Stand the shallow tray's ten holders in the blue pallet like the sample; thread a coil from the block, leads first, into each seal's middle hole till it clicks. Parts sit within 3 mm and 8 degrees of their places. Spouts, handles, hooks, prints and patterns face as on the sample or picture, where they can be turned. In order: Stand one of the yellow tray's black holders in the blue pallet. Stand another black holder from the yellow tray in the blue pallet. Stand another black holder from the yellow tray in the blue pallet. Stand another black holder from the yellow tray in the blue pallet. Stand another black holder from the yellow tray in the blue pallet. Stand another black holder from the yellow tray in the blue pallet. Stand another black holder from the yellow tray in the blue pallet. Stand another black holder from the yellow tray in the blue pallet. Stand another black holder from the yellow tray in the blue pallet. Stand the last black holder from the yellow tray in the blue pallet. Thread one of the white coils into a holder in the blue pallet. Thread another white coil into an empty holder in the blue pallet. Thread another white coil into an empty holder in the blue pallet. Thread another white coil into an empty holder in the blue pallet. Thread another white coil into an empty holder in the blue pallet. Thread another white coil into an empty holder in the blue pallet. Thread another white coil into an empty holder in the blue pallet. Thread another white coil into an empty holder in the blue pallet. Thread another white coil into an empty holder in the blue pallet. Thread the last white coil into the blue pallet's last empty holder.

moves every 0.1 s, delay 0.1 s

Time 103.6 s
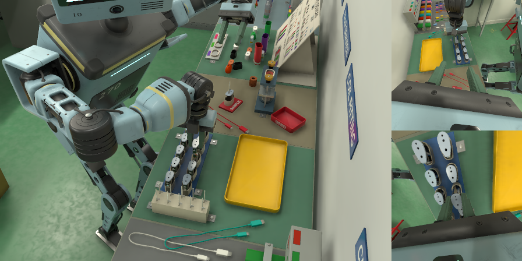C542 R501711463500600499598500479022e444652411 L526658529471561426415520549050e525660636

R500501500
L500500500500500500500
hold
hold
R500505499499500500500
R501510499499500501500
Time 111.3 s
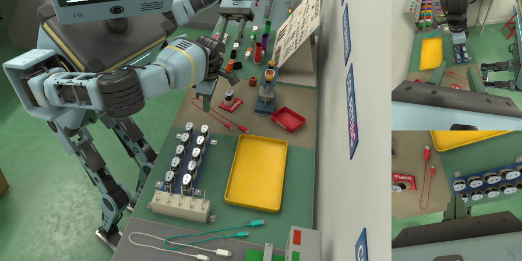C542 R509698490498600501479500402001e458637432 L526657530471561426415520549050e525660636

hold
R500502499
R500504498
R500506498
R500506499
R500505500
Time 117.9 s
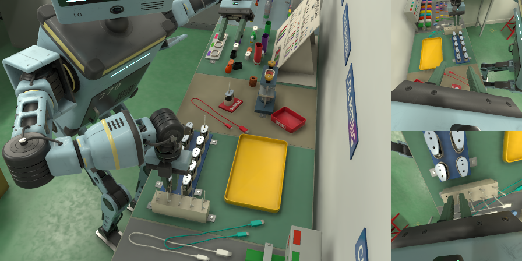C542 R485711421500600499598500479014e412656394 L526657530471561426415520550050e524660636

R500508500500500500486
R500504500
hold
hold
R500499500
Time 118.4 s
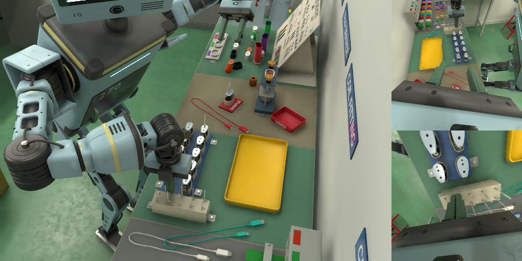C542 R485713421500600499598500479001e412657394 L526657530471561426415520550050e524660636

R500492500
R500483500
R500471501
R501463503500502500500
R502467510500508500500e505482504
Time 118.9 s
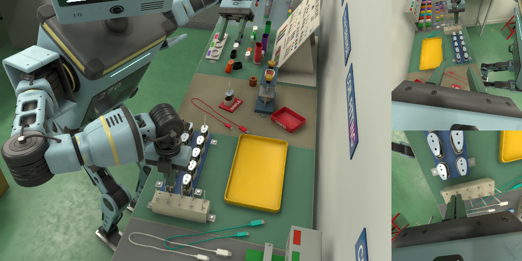C542 R485700422500600499597500476001e412652395 L526657530471561426415520549050e524660636

R503476520500515500500e510482506
R505488532500522501500
R507496541500528501500
R508499544500529500500
R508500544501530500500
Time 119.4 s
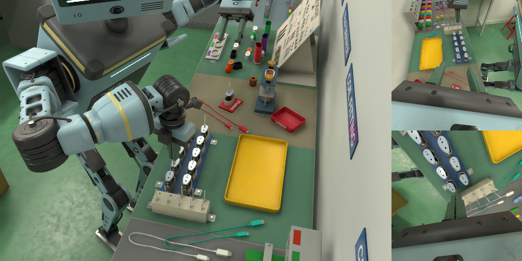C542 R488695440499600499579500439001e422645399 L526657530471561426415520549050e525660636

R508501545501530500500e526488515
R508500545500530500500
R508500544500529500500
R507501545501529501500
R508500544501530501500
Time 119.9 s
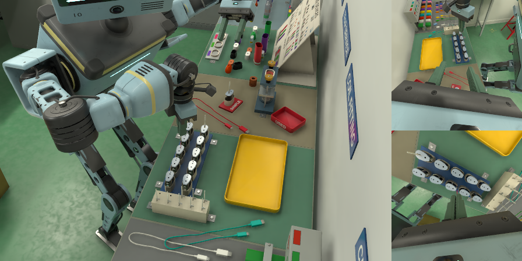C542 R492695464499600499535500406001e437639409 L526657530471561426415520550050e524660636

R508499544500530500500e526487526
R508499544500530500500e525487528
R507500542501528500500e523488529
R506502536501521500500
R505504528500513500500
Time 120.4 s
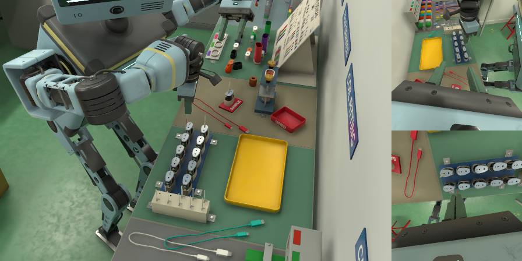C542 R496696489499600500482500402001e451633425 L526657530471561426415520550050e525660636

R503505517
R502506509
R501505504501500500500
R500504501
hold
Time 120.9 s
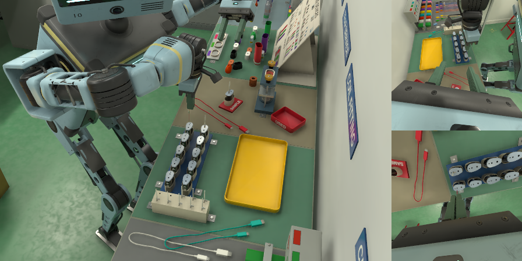C542 R496698493498600501479500402001e454634428 L526657530471561426415520550050e525660636

hold
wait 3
R501503500
R502506499
R501507499
R500507500
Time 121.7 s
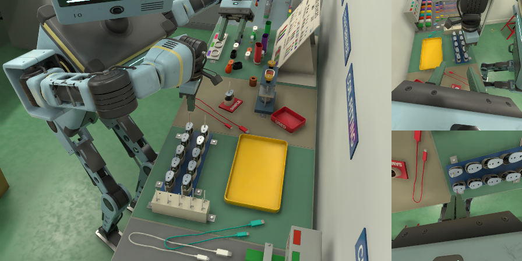C542 R497700492498600501479500402001e454635428 L526657530471561426415520549050e525660636

R499510500
R500513500
R500515500
R500514499
R500512499
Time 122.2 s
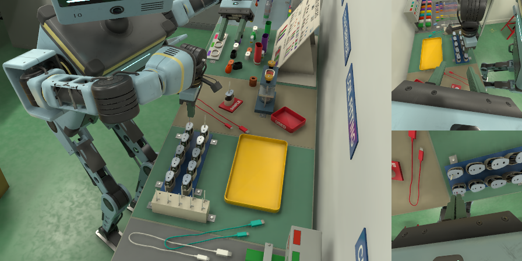C542 R497707492498600501479500402001e456639427 L526657530471561426415520549050e525660636

R500510499
R499507499
R500505500
Re501497503
R500501501
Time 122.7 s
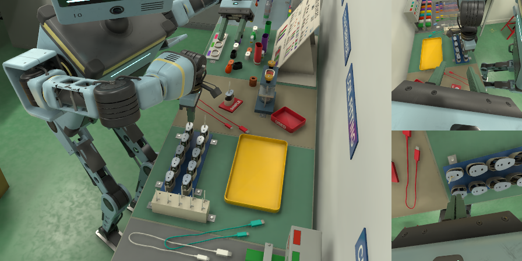C542 R496711492498600501479500402001e456640428 L526657530471561426415520549050e525660636

R500500501
hold
hold
R500502500
R500505500
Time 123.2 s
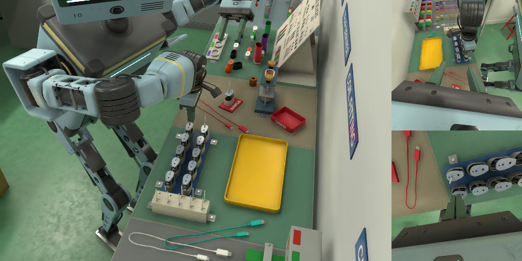C542 R496711493499600501479500402001e456640428 L526657530471561426415520550050e525660636

R500506500
R500507500
R500502500
R500497500
R500496500
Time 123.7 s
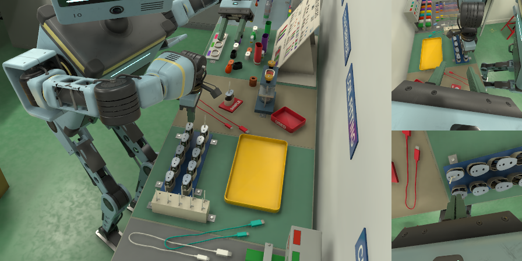C542 R497711493498600501479500402001e456640428 L526658530471561426415520549050e525660636

hold
hold
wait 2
R500502500
R500505500
hold
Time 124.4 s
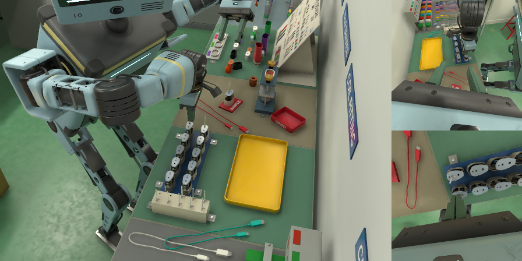C542 R496711493499600501479500402001e456641428 L526657530471561426415520549050e525660636

R500502500499500500513
hold
hold
hold
R500497500
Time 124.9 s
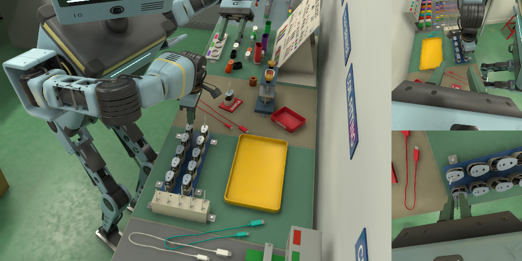C542 R496712493498600500479500402014e457641428 L526657530471561426415520550050e525660636

R500486500
R500474499
R499466497501496500500
R499466492501490500500e490486495
R498475477500483500500e484493484
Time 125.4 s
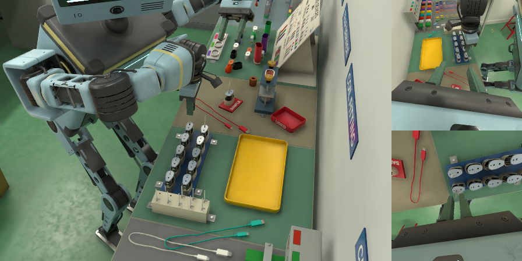C542 R496698491499600501486500401014e453635427 L526657530471561426415520550050e525660636

R497486461500476500500e478501474
R497495450500471499500
R497499446500469499500
R496501445499469500500
R496501445499468500500
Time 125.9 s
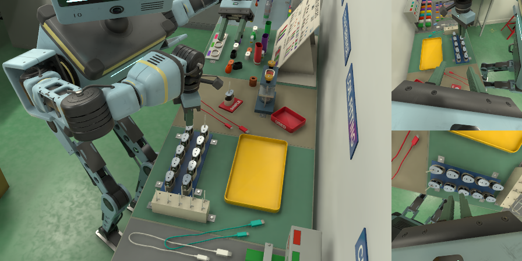C542 R495694465499600500538500408014e439640411 L526657530471561426415520549050e524660636

R496500446500468500500e470510477
R496500446500469500500e472508481
R497500445499468499500e474508484
R497501446499468499500
R497503448499470500500
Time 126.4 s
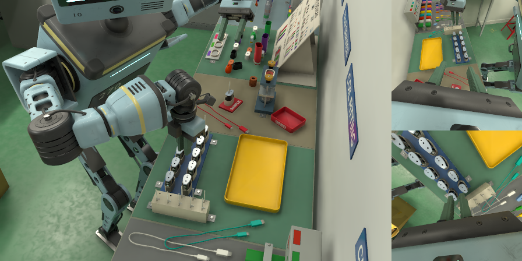C542 R493695434499600500584500446014e424646400 L526657530471561426415520549050e524660636

R497507454499472500500
R498517469499478500500
R499526484499485499500
R500528494500492500500e497511497
R500525499500497500500
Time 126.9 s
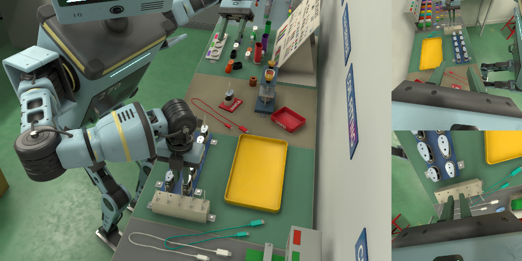C542 R492705420499600499598500478014e418653397 L526657530471561426415520549050e524660636

R501520501
R500516500
R500511500
R500508500500501500486
hold
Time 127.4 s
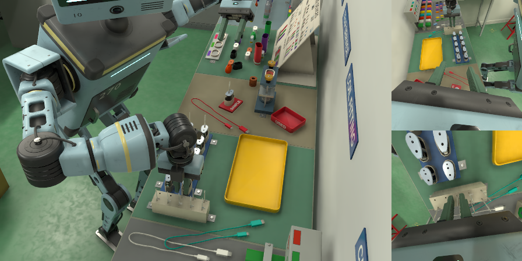C542 R492713420500600499598500478010e418657396 L526657530471561426415520549050e524660636

hold
R500500500
R500499500
R500491500
R500481500
R501469501
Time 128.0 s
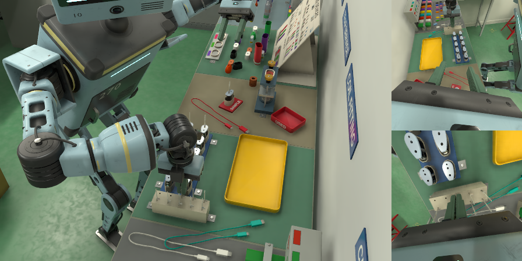C542 R492710420500600499598500478001e418655396 L526657530471561426415520550050e524660636

R501461504500503500500e502479504
R503468513500513500500
R505480524500523500500
R508490532500529500500
R510497536501531501500
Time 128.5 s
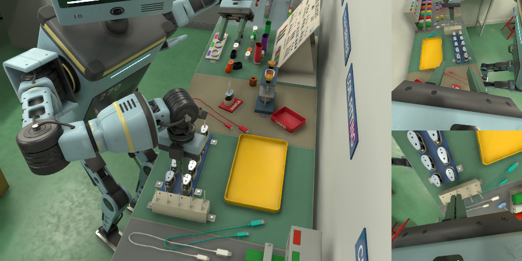C542 R495695429500600499586500450001e423647400 L526657530471561426415520549050e525661636

R510500538501531501500e521490512
R510500538500532500500
R510500538500532500500
R509501538501532501500
R510500537501531500500
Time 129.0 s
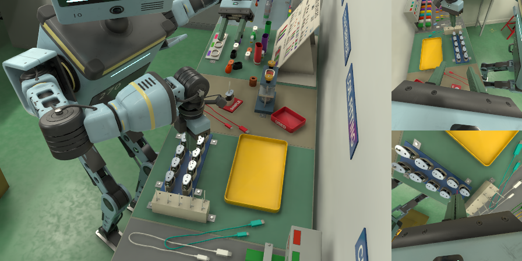C542 R499695448499600499548500412001e436643407 L526658530471561426415520550050e525660636

R510500538500531500500
R509500538500532501500e522489521
R510500537500531500500
R509501533500525500500
R507503528501519500500
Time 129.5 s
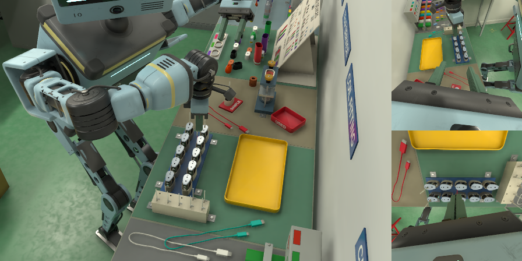C542 R505695469499600500492499400001e447638419 L526657530471561426415520550050e525660636

R505505519501511500500
R503506511
R501506504
R500504501
R500502500
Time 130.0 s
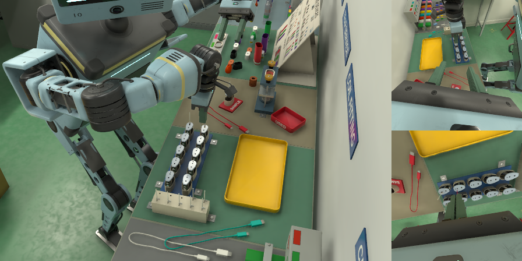C542 R506698476499600501478500402001e451639422 L526657530471561426415520550050e525660636

hold
hold
R500500500
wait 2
R500503500
R499505499
R499506499
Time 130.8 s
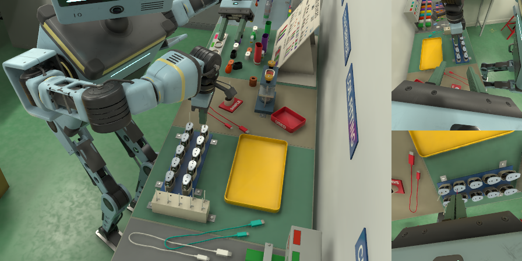C542 R506699476499600501479500402001e451640421 L526657530471561426415520549050e524660636

R500506500
R500510500
R500513500e501503500
R500514500
R499514499
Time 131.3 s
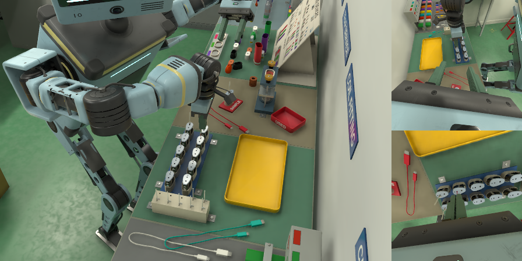C542 R506705476499600501479500402001e451642421 L526657530471561426415520549050e525660636

R499513499
R500510499
R500507499
R500505500
hold
